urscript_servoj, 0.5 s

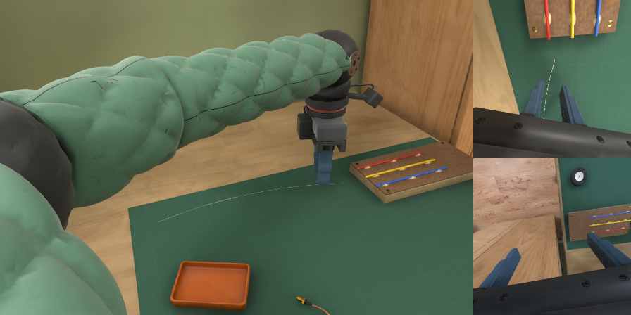R joints 116 62 -102 100 -76 99 -141, 752 -425 1017, 0 0 -100, 0 100 0, 110. L joints 97 16 -100 80 97 -83 132, 861 -78 815, 0 0 -100, -93 38 0, 27. Torso joints 478. Camera 381 264 1202, 80 -30 -52, -38 -92 -6
servoj([2.0263, 1.0734, -1.7754, 1.7521, -1.3304, 1.7213, -2.4656]) # right
rq_move(0) # right
servoj([1.6915, 0.2740, -1.7428, 1.4046, 1.6996, -1.4496, 2.2980]) # left
rq_move(193) # left
set_torso([0.478])

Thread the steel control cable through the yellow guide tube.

servoj([1.6849, 0.2687, -1.7448, 1.3957, 1.6959, -1.4470, 2.3126]) # left
